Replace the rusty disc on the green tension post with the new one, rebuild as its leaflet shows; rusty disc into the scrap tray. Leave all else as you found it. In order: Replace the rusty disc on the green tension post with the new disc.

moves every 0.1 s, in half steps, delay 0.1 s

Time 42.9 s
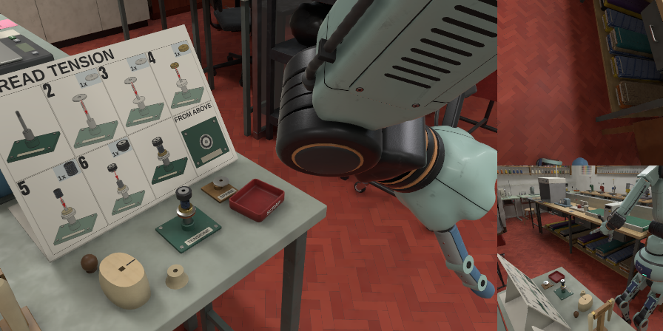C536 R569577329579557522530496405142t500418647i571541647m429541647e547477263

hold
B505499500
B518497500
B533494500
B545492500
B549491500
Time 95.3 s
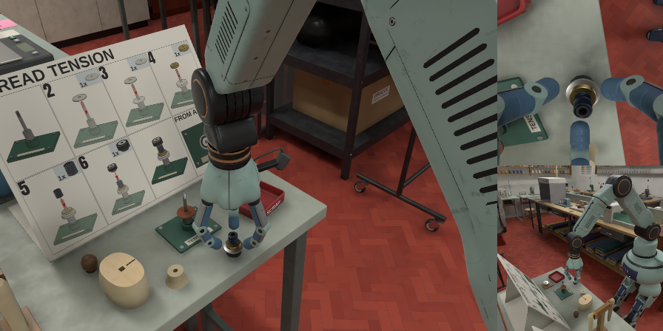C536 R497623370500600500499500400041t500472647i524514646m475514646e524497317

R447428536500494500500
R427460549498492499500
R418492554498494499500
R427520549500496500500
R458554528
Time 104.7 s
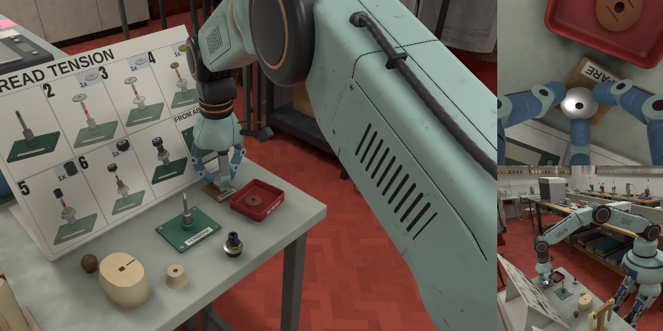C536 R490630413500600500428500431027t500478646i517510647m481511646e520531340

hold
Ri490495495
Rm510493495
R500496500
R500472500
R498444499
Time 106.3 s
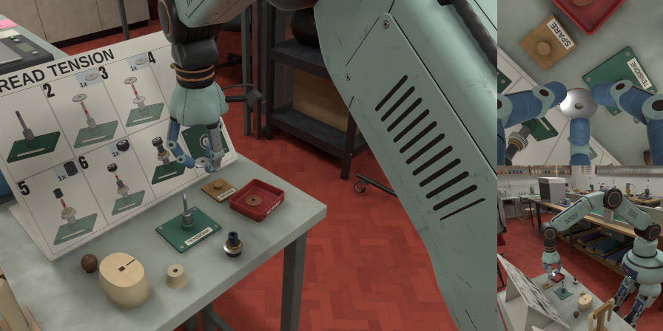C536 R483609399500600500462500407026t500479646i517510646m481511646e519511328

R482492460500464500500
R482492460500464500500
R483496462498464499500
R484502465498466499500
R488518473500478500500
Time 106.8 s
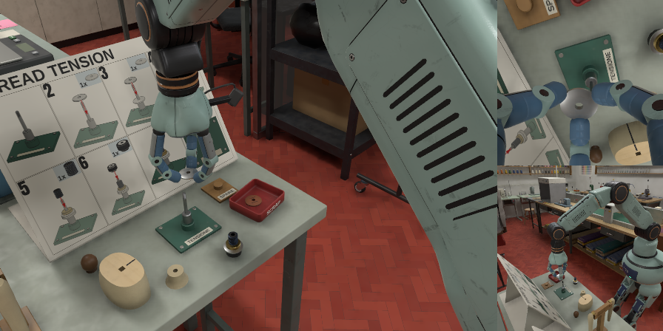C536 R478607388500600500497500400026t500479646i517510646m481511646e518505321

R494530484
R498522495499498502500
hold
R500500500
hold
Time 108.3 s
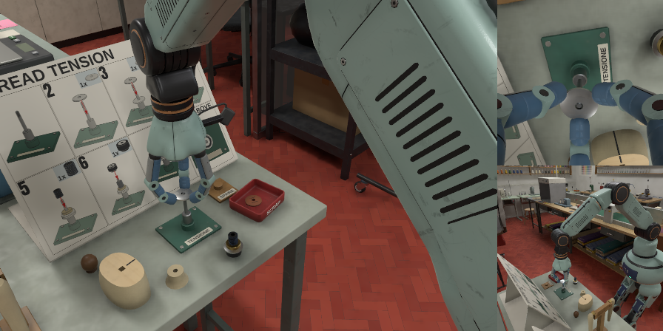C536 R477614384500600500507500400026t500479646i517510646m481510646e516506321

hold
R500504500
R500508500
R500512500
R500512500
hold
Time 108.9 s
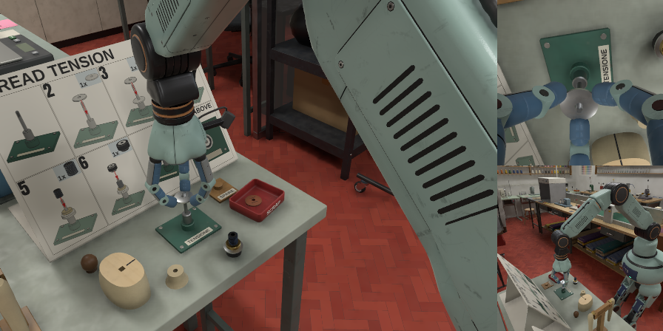C536 R477616384499600500507500400026t500479646i517510646m481511646e516506322

hold
R500498500
R500492500
hold
R500500500
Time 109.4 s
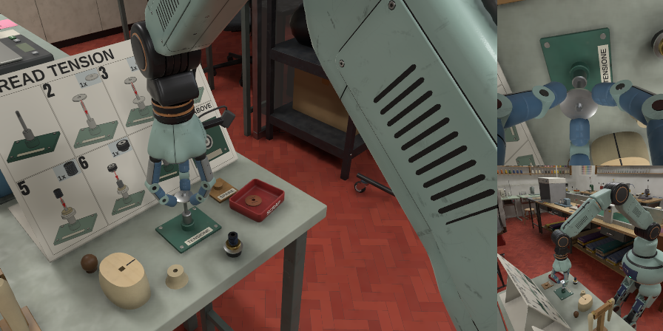C536 R477615384500600500507500400026t500479646i517510646m481511646e516506322

R500508500
R499510502
R500508500
R500506500
Rt500509496i492495496m510492495
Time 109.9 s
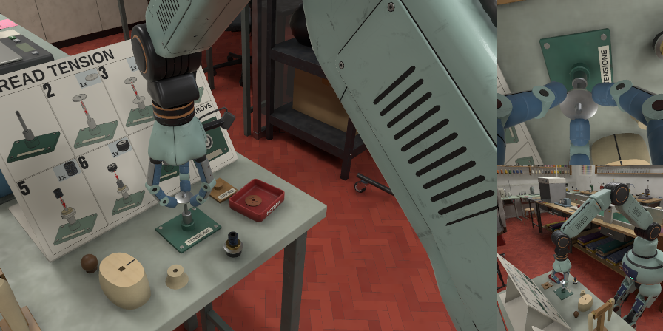C536 R477616384499600500507500400026t500479646i517510646m481511646e516507322

hold
R500502500
R500518500
R500534500
R500534500
R500524500t500506498i494496498m508495497
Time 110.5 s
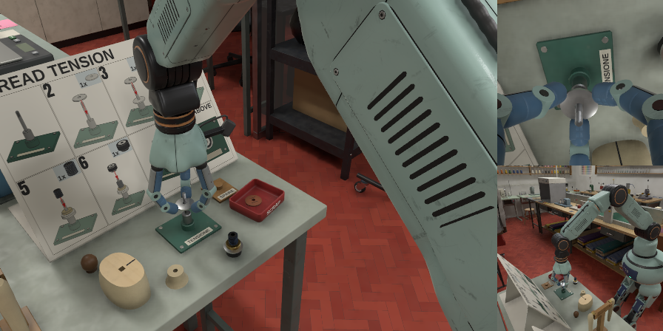C536 R477621384500600500507500400026t500479646i517510646m481510646e515509323

R500514500t500502499i498499499m503498499
Rt500499500i501501500m499500500
Rt500497500i503502500m497501500
Rt500495500i504502500m496502500
Rt500496500
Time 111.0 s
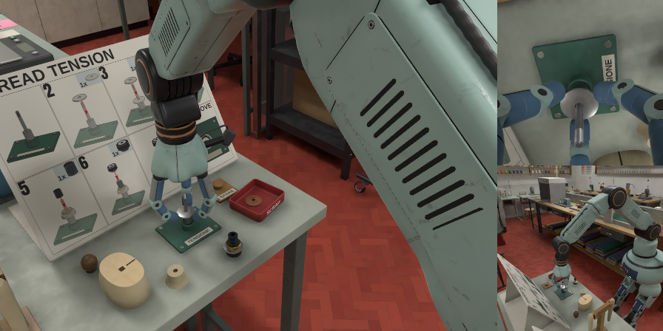C536 R477624384500600500507500400030t500477646i519511646m479511646e514510324

Ri504502500
Rm499501500
Rt500499500
Ri501501500
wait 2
R500470500
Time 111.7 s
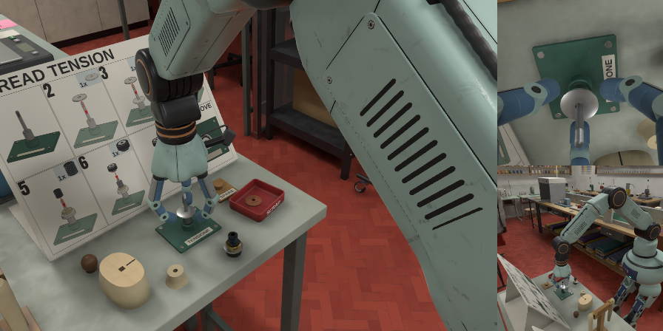C536 R477624384499600500507500400039t500472646i524514647m476513646e514510324

R501440498
R507420494
R516422487
R543452471501504498500
R568496453499508497500
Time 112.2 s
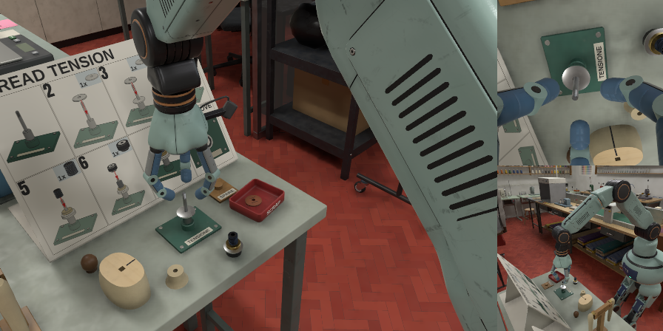C536 R478609383499600500507500400039t500472646i524514647m476513646e518502319

R578526444498510499500
R574540449500508500500
R550552465500506500500
R525556482498506499500
R509536493
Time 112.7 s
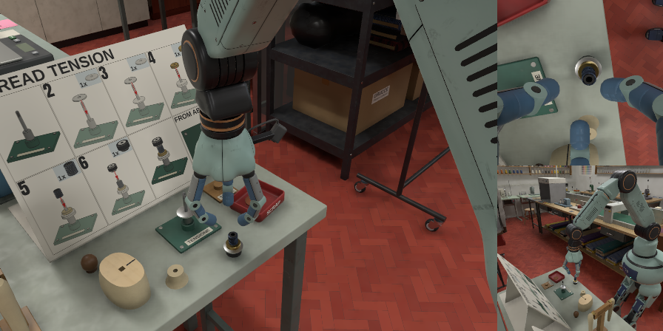C536 R496615370499600501500501400039t500472646i524514647m476513646e526494313

R503512497
hold
hold
R500524500
R498548499
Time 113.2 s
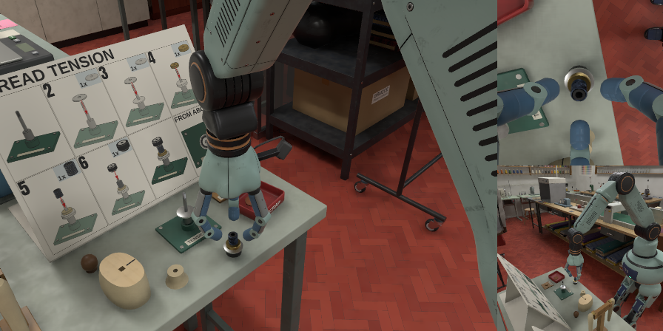C536 R497620369500600500498500400039t500472646i524514647m476513646e525495315

R498550499
R500538500
R500522500
hold
hold
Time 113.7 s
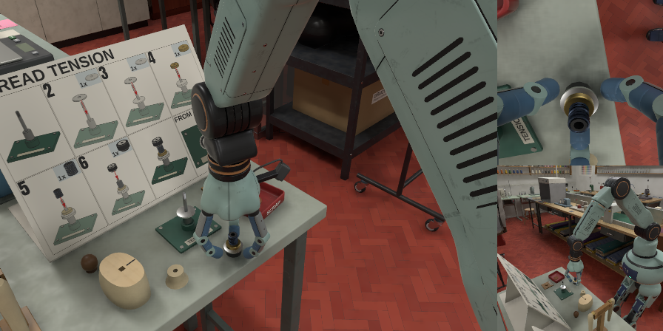C536 R497630369500600500498500400039t500472646i524514647m476513646e522501320

Rt500504500i496497500m504498500
hold
Rt500504500i496498500m504498500
Rt500504500i496498500m504498500
Rt500504500i496498500m504498500
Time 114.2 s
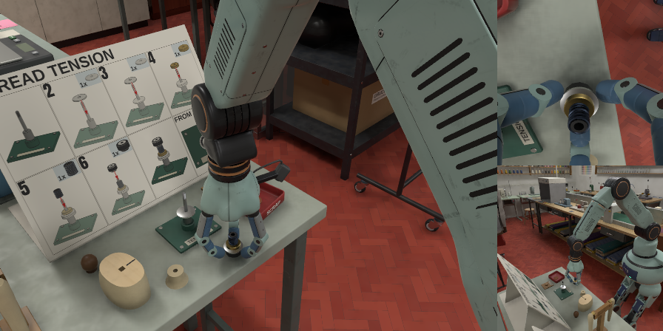C536 R497630369500600500498500400031t500476646i520512647m480511646e522501320

Rt500502500i498499500m504498500
Rt500502499i496498498m503498498
Rt500505498i492495496m507496496
Rt500509496i488493494m511494494
Ri489494495
hold
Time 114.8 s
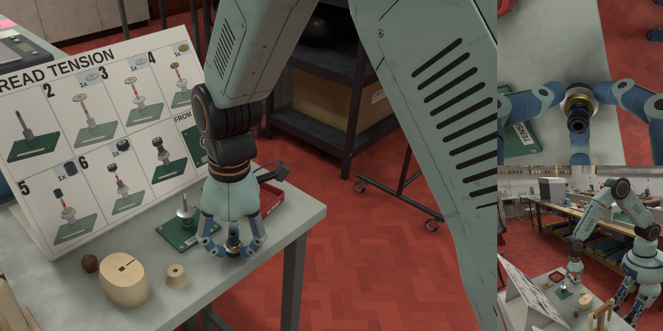C536 R497630369500600500498500400027t500478646i519510646m482510646e522501320

Rt500507497
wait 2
R500476500
R500452500
R497434501
R491426507
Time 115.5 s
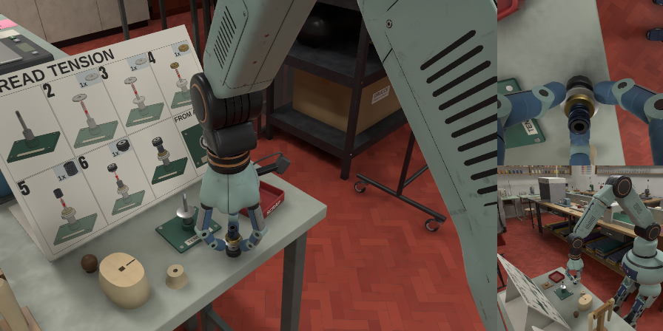C536 R497625369500600500498500400027t500479646i519510646m482510646e524498317

R474434519500498500500
R456448531500494500500
R444466539500492500500
R437478545500492500500
R438488543500492500500
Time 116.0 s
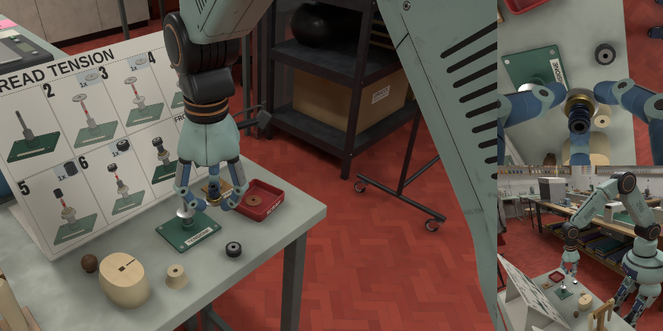C536 R488609376500600500502500400027t500479646i519510646m482510646e523495314

R444494539500492500500
R465512526
R484530513
R496524505
hold
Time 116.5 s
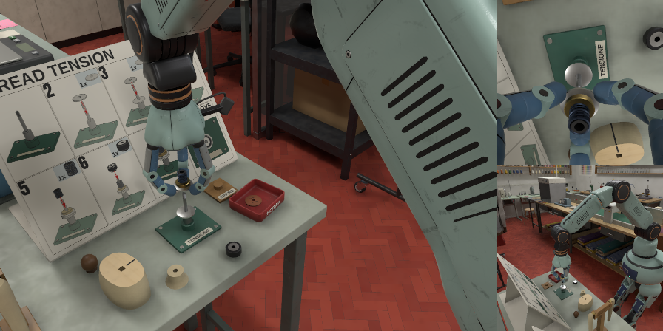C536 R477611384500600500507500400027t500479646i519510646m482510646e516505320

hold
hold
hold
R500504500
R501508498
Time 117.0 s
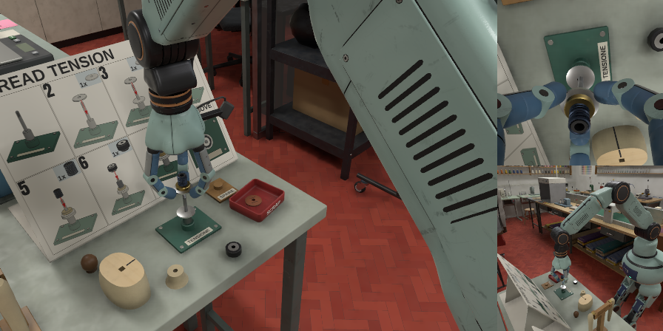C536 R477612385500600500507500400027t500479646i519510646m482510646e516505321

R501508498
R500508500
R500508500
R500508500
hold
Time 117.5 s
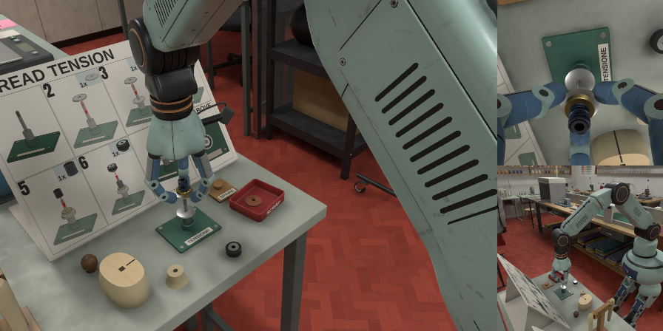C536 R477614384500600500507500400027t500479646i519510646m482510646e516506321

hold
hold
R500504500
R500510500
R500512500
R500510500
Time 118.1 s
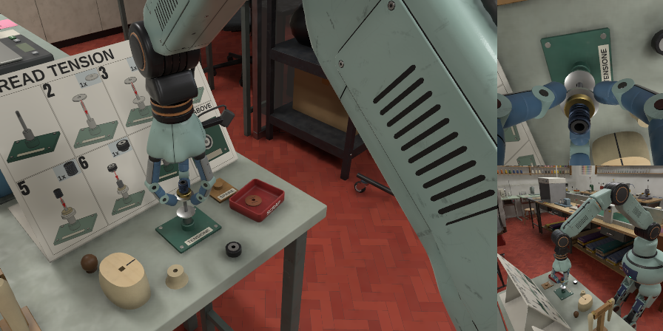C536 R477615384500600500507500400027t500479646i519510646m482510646e516506322

R500506500
hold
Ri489494495m510496496
hold
R500504500
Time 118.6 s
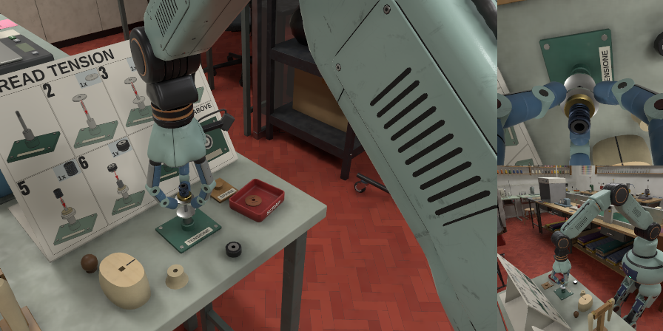C536 R477617384500600500507500400027t500479646i519510646m482510646e515507322

R500516500
R500528500
R500528500
R500522500t500505498i491496496m507496497
R501512498t500502499i497499499m503499499
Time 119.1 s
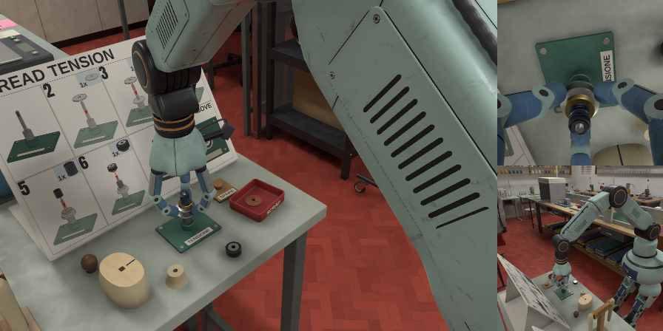C536 R477622384500600500507500400027t500479646i519510646m482511646e514509324

Rt500499500i501500500m499501500
Rt500497500i503502500m497502500
Rt500496500i504502500m496502500
hold
Rt500498500i503502500
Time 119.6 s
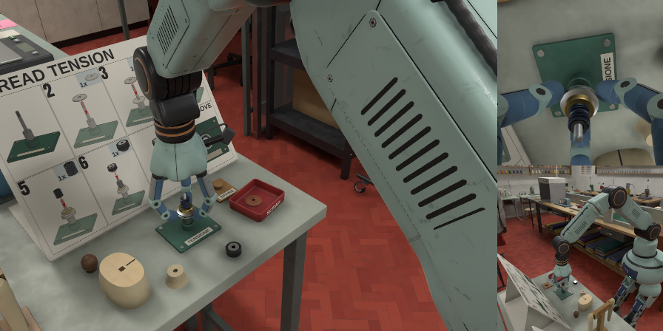C536 R477623384500600500507500400033t500476646i521512646m479512646e514510324

Rt500498500m498501500
hold
hold
hold
R500474500
R500448500
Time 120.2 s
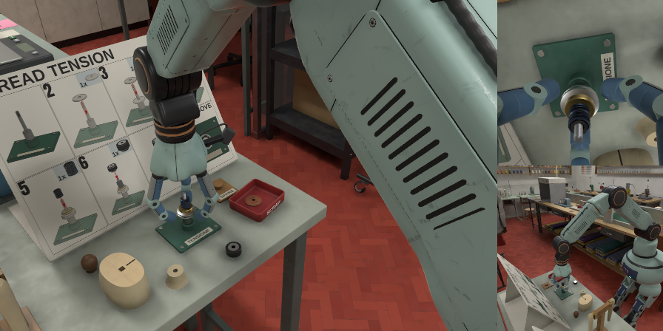C536 R477623384500600500507500400039t500472646i524514646m476514646e514510324

R503428497
R510422491
R534450476500496500500
R559488460498490499500t500499500i499500500
R571512452498488499500t500503499i495497498m504497498
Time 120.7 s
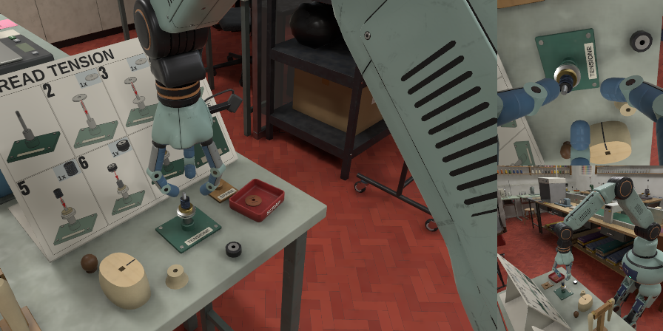C536 R482607380500600501509501400039t500472646i524514646m476514646e519500317

R571528452500488500500t500499500i499500500m499500500
R557552459500488500500t500502500i497498499m503498499
R540570472498490499500t500505499i494496498m507496498
R522572485498490499500t500508497i491494496m510495496
R506558496501492498500t500498501i502501501m497502501
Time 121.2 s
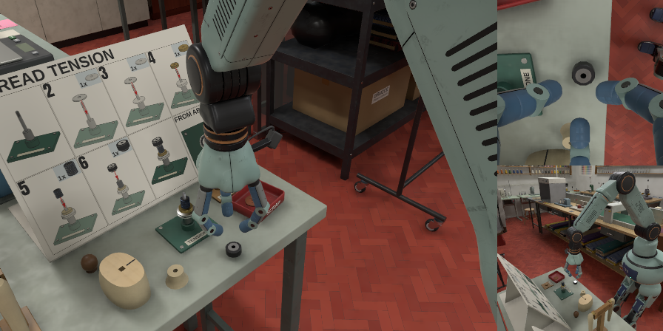C536 R497620370500600500519500402029t500476645i519511645m481511644e525495314

R500534500t500496502i506504503m494504503
hold
hold
hold
R500512500
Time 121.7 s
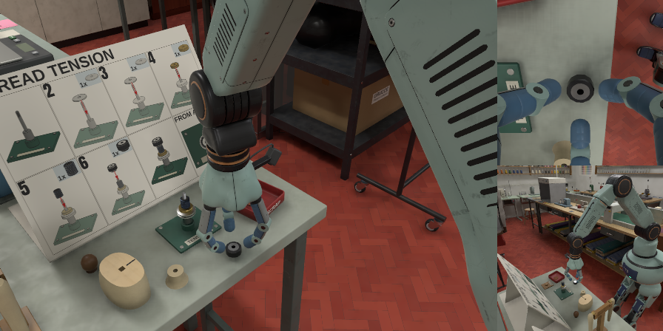C536 R497626370500600500522500402037t500474647i523513647m477513647e523498318

R500524500
R500528500
R500522500
R501514498
hold
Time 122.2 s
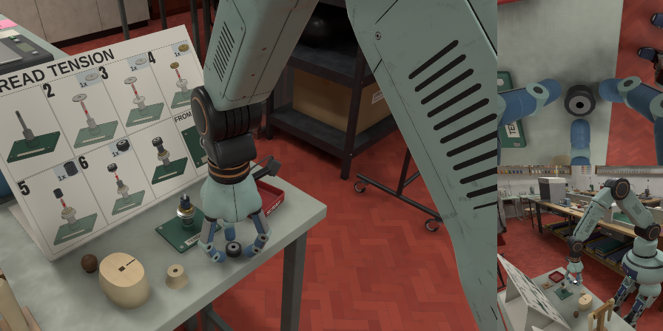C536 R497631370500600500522500402037t500474647i523513647m477513647e522501320

hold
Rt500505500i495497500m504497500
hold
Rt500505500i495497500m505497500
Rt500505500i495497500m505497500
Rt500505500i495497500m505497500
